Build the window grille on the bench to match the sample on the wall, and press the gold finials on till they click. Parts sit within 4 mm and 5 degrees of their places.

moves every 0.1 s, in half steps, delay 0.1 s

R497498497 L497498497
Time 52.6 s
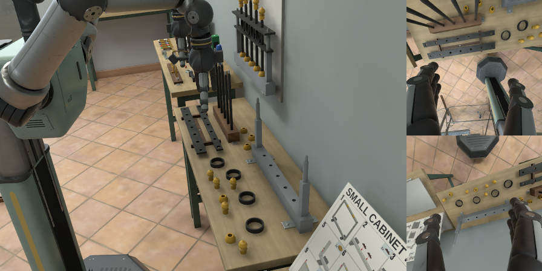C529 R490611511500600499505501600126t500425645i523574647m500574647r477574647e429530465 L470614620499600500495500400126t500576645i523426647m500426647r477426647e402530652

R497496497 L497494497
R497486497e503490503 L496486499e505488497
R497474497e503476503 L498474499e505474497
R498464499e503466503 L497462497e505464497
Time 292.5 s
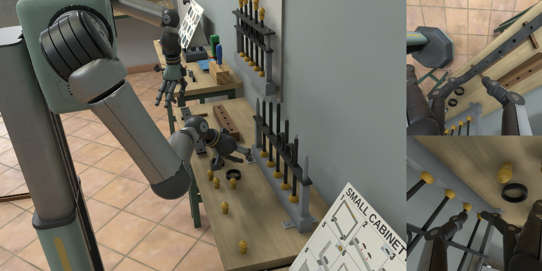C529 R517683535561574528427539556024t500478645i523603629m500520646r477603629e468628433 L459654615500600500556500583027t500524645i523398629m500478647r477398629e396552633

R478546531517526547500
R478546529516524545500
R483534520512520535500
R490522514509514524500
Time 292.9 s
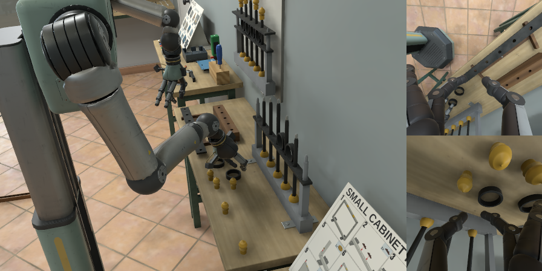C529 R513694542538589527431508572024t500478645i523603629m500520646r477603629e451632445 L459654615500600500556500583027t500524645i523398629m500478647r477398629e396552633

R494510506505506512500
hold
R499498496500500500500
hold
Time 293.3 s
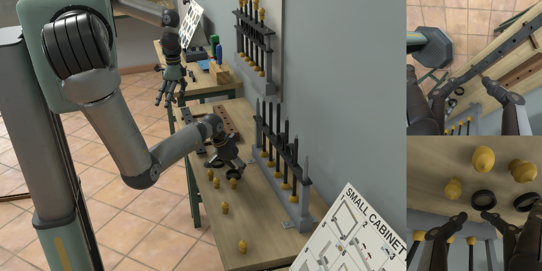C529 R512696543532591527434500575024t500478645i523603629m500520646r477603629e447632450 L459654615500600500556500583027t500524645i523398629m500478647r477398629e396552633

R501500498t500502500m500499500
R501510498t500505500m500495500
R501522496t500505500e510498501
R501526496t500505500m500495500e515498498
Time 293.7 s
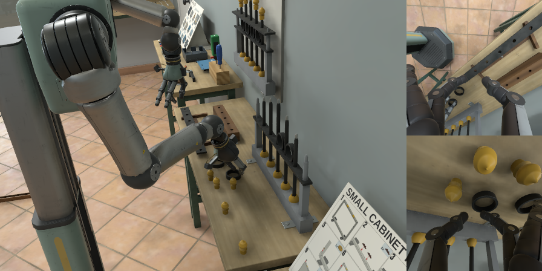C529 R512698543532591527434500576019t500481645i523603629m500517646r477603629e447632451 L459654615500600500556500583027t500524645i523398629m500478647r477398629e396552633

R501528496t500505500m500495500e512498502
R501520498t500505500m500495500
R498510499t500505500m500495500
R499504497t500505500m500495500
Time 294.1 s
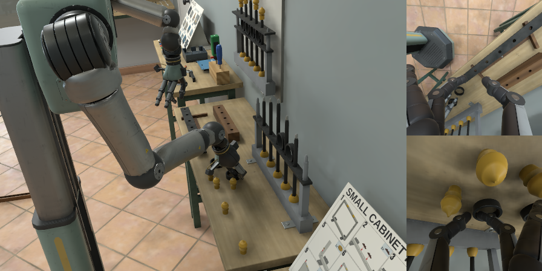C529 R512703543532591527434500576008t500486645i523603629m500512647r477603629e449631450 L459654615500600500556500583027t500524645i523398629m500478647r477398629e396552633

R499500497t500505500m500495500
Rt500505500m500495500
Rt500505498m500493497
Rt500516491i500497503m500476486r500497502
Rt500526484i500494505m500462472r500494505
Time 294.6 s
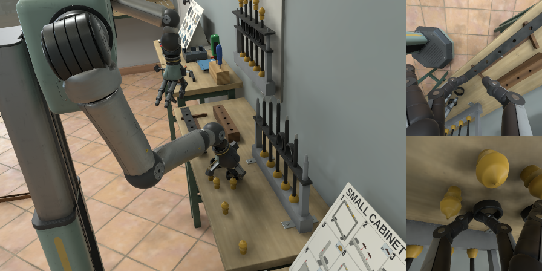C529 R512704543532591527434500576001t500490646i523603629m500508647r477603629e449631451 L459654615500600500556500583027t500524645i523398629m500478647r477398629e396552633

Rt500529481i500492506m500459467r500494505
Ri500493505m500459468r500494505
Ri500494505r500494505
R499496497i500493504r500493505
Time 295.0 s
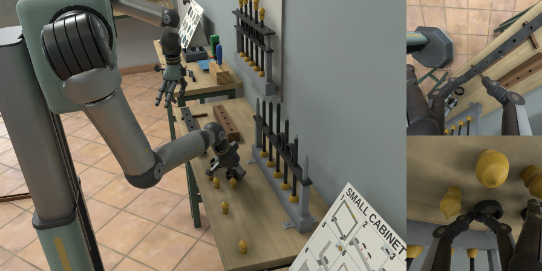C529 R512704543532591527434500576000t500492644i523595635m500507646r477597634e449631451 L459654615500600500556500583027t500524645i523398629m500478647r477398629e396552633

R499486497i500493504r500493505
R499474497i500493504
R499456497i500493504r500496503
R498446499t500527483i500493504
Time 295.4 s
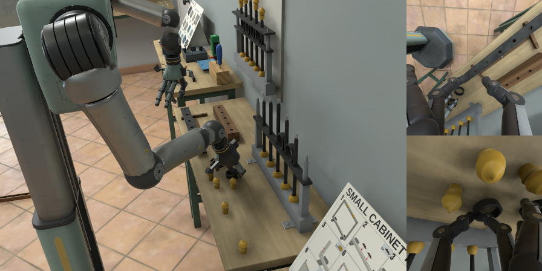C529 R512701543532591527434500576000t500492644i523587640m500507646r477589640e449632450 L459654615500600500556500583027t500524645i523398629m500478647r477398629e396552633

R498462499i500493504r500499500
hold
hold
hold
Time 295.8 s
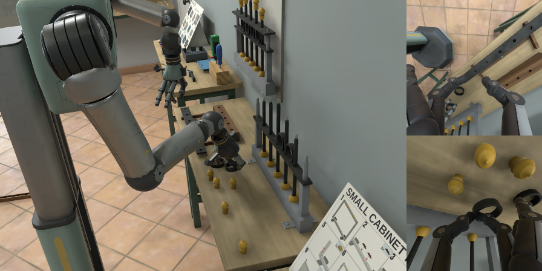C529 R512694543532591527434500575000t500492644i523580644m500507646r477585643e450632448 L459654615500600500556500583027t500524645i523398629m500478647r477398629e396552633

R499498497502500501500i500507496m500458467r500507495
Ri500517490r500507496
Ri500517489
Ri500516489r500507495
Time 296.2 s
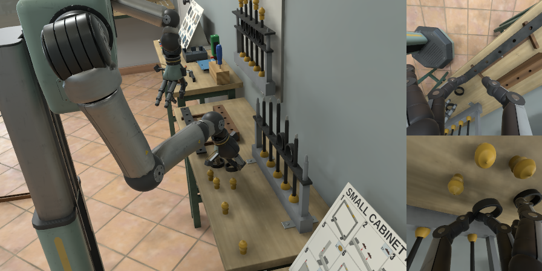C529 R512694543532591528434500575000t500492644i523585642m500507646r477585643e449632448 L459654615500600500556500583027t500524645i523398629m500478647r477398629e396552633

Ri500511491r500507495
Ri500508493r500507495
R498496499
Rr500507495
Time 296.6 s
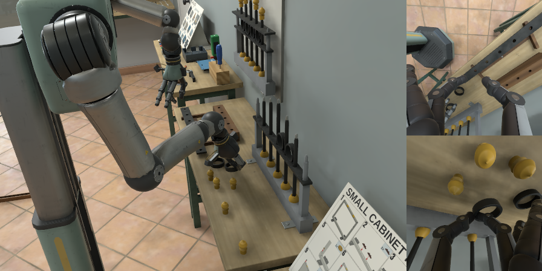C529 R512694543532591528434500575000t500492644i523602630m500507646r477589640e449632448 L459654615500600500556500583027t500524645i523398629m500478647r477398629e396552633

hold
hold
R504484495495492488500
R511470491491484474500
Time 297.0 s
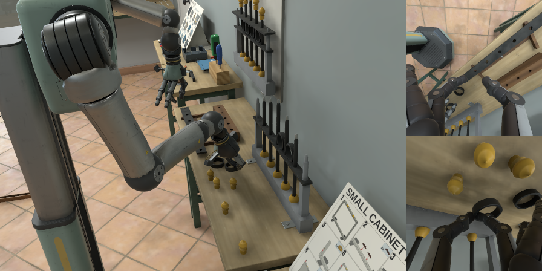C529 R512694543532591528434500575000t500492644i523604628m500507646r477595635e449632448 L459654615500600500556500583027t500524645i523398629m500478647r477398629e396552633

R517458486488480463500
R519452487486476458500
R519452485484472455500
R519452485484472455500
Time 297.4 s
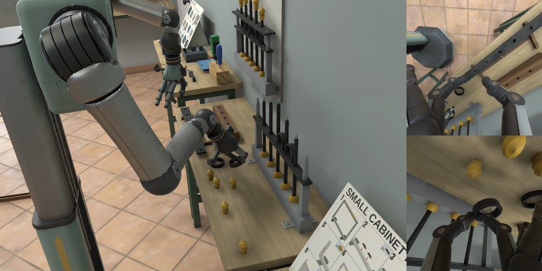C529 R516685541550582527427524564000t500492644i523604628m500507646r477596635e463629440 L459654615500600500556500583027t500524645i523398629m500478647r477398629e396552633

R519450487484474455500e584454486
R519450487484474455500
R519452485484474455500
R520452483484474455500
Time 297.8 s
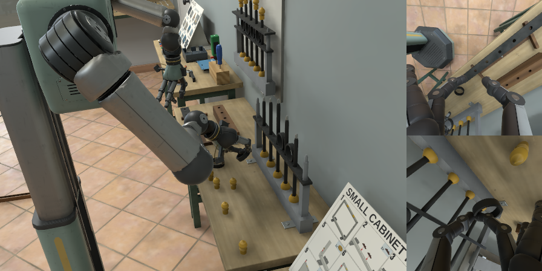C529 R521674539570564531429556544000t500492644i523604628m500507646r477596635e483619436 L459654615500600500556500583027t500524645i523398629m500478647r477398629e396552633

R519452485484472455500
R519454485484474455500
R522452484485474454500e530468511
R521450486485474454500e509494486
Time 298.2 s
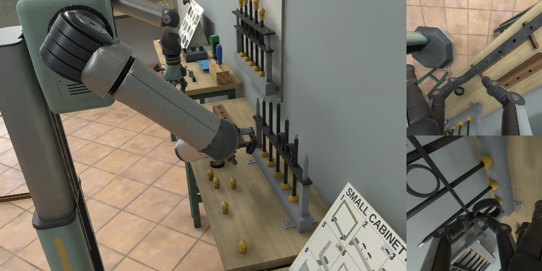C529 R526664536581542541446581523000t500492644i523604628m500507646r477596635e497606440 L459654615500600500556500583027t500524645i523398629m500478647r477398629e396552633

R520450483485474454500e497508463
R518454483486474456500e494508452
R517462486488480465500e495506456
R511474491493486477500e495504469
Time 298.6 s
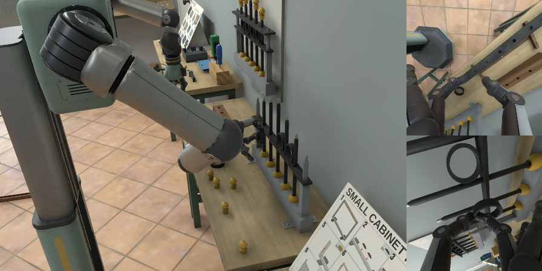C529 R532652533581518556477597503000t500492644i523604628m500507646r477596635e497606431 L459654615500600500556500583027t500524645i523398629m500478647r477398629e396552633

R504486495498492487500e497502482
hold
hold
hold
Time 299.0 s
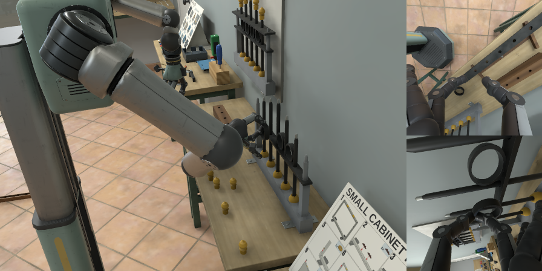C529 R533650533580512559485599500000t500492644i523604628m500507646r477596635e497606428 L459654615500600500556500583027t500524645i523398629m500478647r477398629e396552633

R509500499
R519502500501498498500e498502493
R525502499e495504488
R525502501e496502492
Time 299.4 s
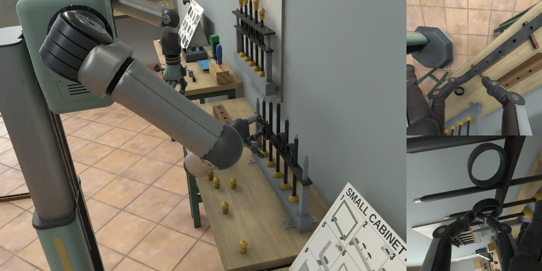C529 R535650533579511560486599500000t500492644i523604628m500507646r477596635e497607428 L459654615500600500556500583027t500524645i523398629m500478647r477398629e396552633

R520498502
R516498501
R513498500
R507500498
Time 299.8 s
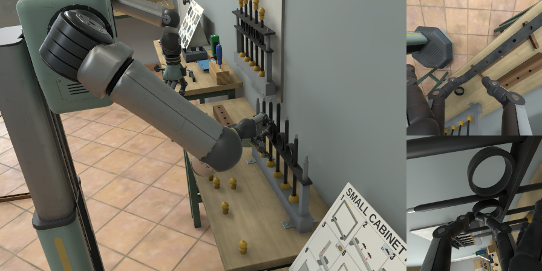C529 R540651534579511560486599500000t500492644i523604628m500507646r477596635e497606427 L459654615500600500556500583027t500524645i523398629m500478647r477398629e396552633

R503502497
R499504497
hold
hold
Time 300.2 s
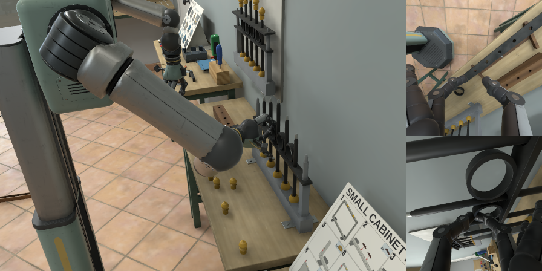C529 R542651534579511560486599500000t500492644i523604628m500507646r477596635e497606427 L459654615500600500556500583027t500524645i523398629m500478647r477398629e396552633

hold
R499502497t500515493m500476487r500503497
Rt500501500m500499500r500501500
Rt500499500m500501500
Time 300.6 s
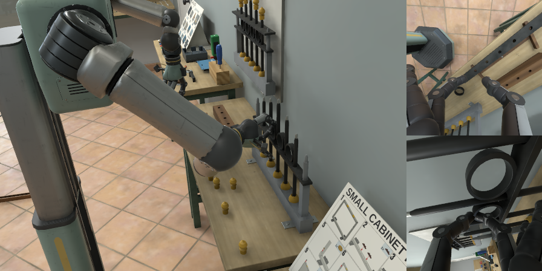C529 R542651534579511560486599500000t500492644i523604628m500507646r477596635e496607427 L459654615500600500556500583027t500524645i523398629m500478647r477398629e396552633

hold
Rt500500499m500500499
Rt500500499m500501500r500499501
Rt500497499m500505500
Rt500491499m500509500r500503498
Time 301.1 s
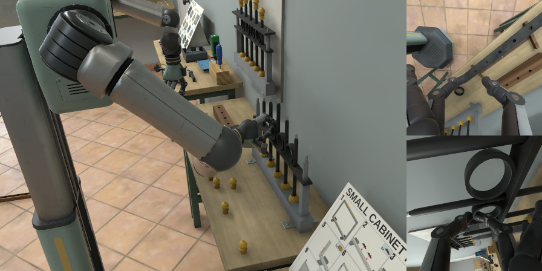C529 R541652534579511560486599500002t500488645i523604628m500509646r477596634e496607427 L459654615500600500556500583027t500524645i523398629m500478647r477398629e396552633

Rt500487500i500499501m500510500r500505496
Rt500490500r500506495
Rt500495501
Rt500500501
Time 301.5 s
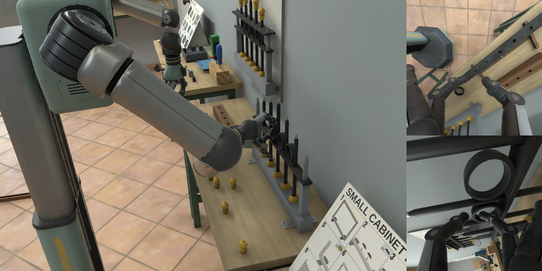C529 R541652534579511560486599500021t500479644i523603628m500518646r477600632e496607427 L459654615500600500556500583027t500524645i523398629m500478647r477398629e396552633

hold
Rm500501500r500501499
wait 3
Rr500502498
R492498498
R481498494
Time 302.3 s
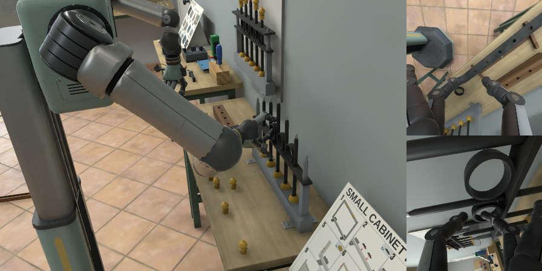C529 R541652534579511560486599500024t500479645i523603629m500520646r477601631e496607427 L459654615500600500556500583027t500524645i523398629m500478647r477398629e396552633

R471498491
R463498491
R459498491
R459500491e478522491
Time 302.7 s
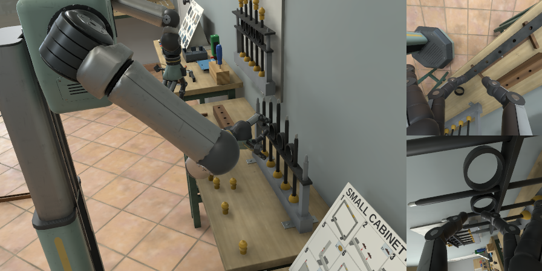C529 R535652533579512560486599500024t500479645i523603629m500520646r477601631e495608426 L459654615500600500556500583027t500524645i523398629m500478647r477398629e396552633

R463500491e473526487
R473498492e478520489
R485498495e487512496
R492498498
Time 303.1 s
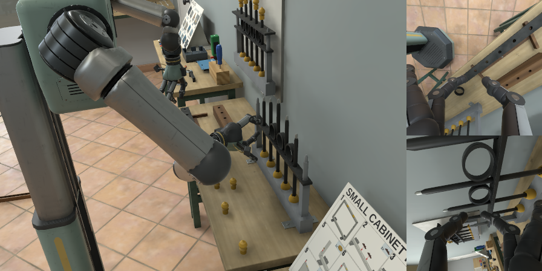C529 R528652532579512560486599500024t500479645i523603629m500520646r477601631e490613424 L459654615500600500556500583027t500524645i523398629m500478647r477398629e396552633

hold
hold
hold
R488514511500500515500
R479530527499500531500
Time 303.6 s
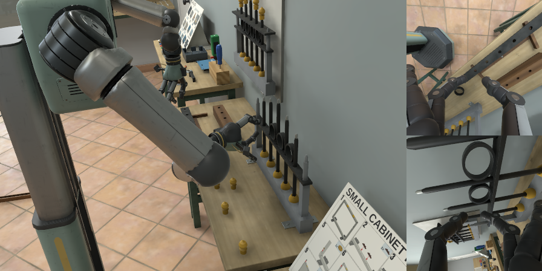C529 R528652532579511560486599500024t500479645i523603629m500520646r477601631e489613424 L459654615500600500556500583027t500524645i523398629m500478647r477398629e396552633

R471542539500500542500
R467548544499498550500
R466552548498498554500
R466550548498498554500
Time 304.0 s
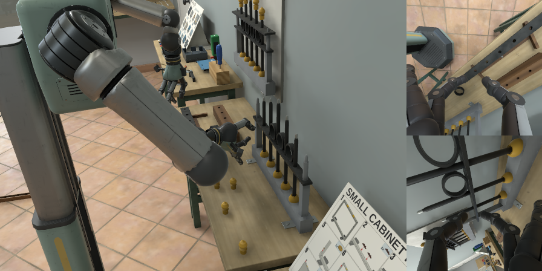C529 R522661540572535560457590499024t500479645i523603629m500520646r477601631e489614426 L459654615500600500556500583027t500524645i523398629m500478647r477398629e396552633

R466552548498498554500
R467552546498498554500
R467552546498498554500
R467552544499496552500
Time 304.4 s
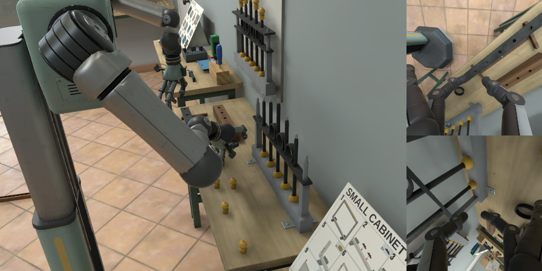C529 R514674551552561559426567497024t500479645i523603629m500520646r477601631e484618429 L459654615500600500556500583027t500524645i523398629m500478647r477398629e396552633

R467556546498496554500
R467556546497498556500
R466556548498498554500
R469554545497498551500
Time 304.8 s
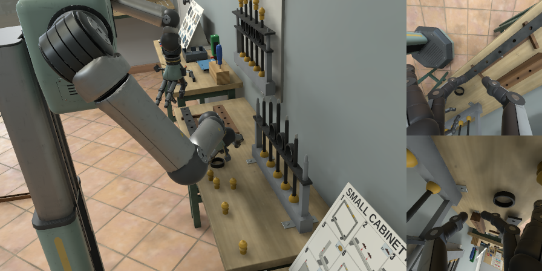C529 R507686561524577559406533496024t500479645i523603629m500520646r477601631e476623441 L459654615500600500556500583027t500524645i523398629m500478647r477398629e396552633

R473540533498498541500
R480524523499498529500
R491512510500498515500
hold
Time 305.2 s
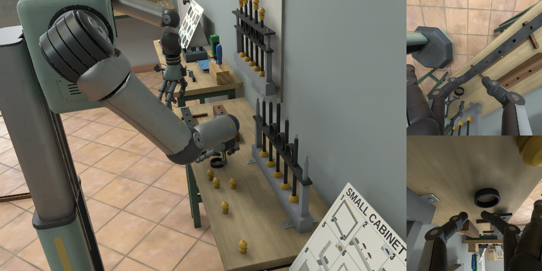C529 R501696570498582557400502495024t500479645i523603629m500520646r477601631e475619458 L459655615500600500556500583027t500524645i523398629m500478647r477398629e396552633

hold
hold
R499510497t500502500m500499500r500502498
R497522497t500505500m500496500
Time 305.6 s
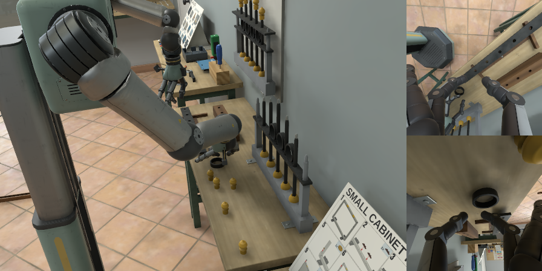C529 R501696570496582557400500494024t500479645i523603629m500520646r477601631e475619459 L459654615500600500556500583027t500524645i523398629m500478647r477398629e396552633

R497526497t500505500
R499526497t500505500m500496500r500502498
R499518497t500505500m500496500
R499510497t500505500m500496500
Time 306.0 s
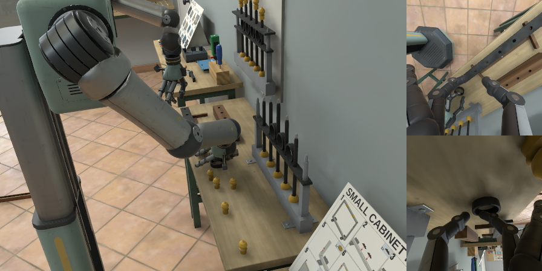C529 R500702570496582557400500494016t500483645i523603629m500517646r477600631e474618462 L459654615500600500556500583027t500524645i523398629m500478647r477398629e396552633

R499504497t500505500m500496500
Rt500505500m500496500
Rt500505500m500496500
Rt500505500m500496500
